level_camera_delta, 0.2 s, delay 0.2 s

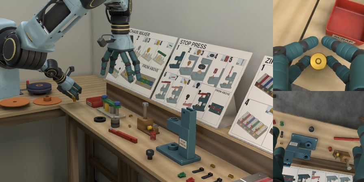R -51 305 1297, 0 100 0, -72 0 70, 112, tips 19 -66 131, 19 66 131, -19 66 131, -19 -66 131. L -302 571 1969, 43 73 54, 78 0 -62, 3, tips 19 12 128, 19 -8 127, -19 -19 131, -19 19 131. Base. Camera 1432, 0 27 96, 100 -1 0

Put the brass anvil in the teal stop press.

R500500500500500500500 L498495499500500500499t500500500i500500500m500512495r500488496
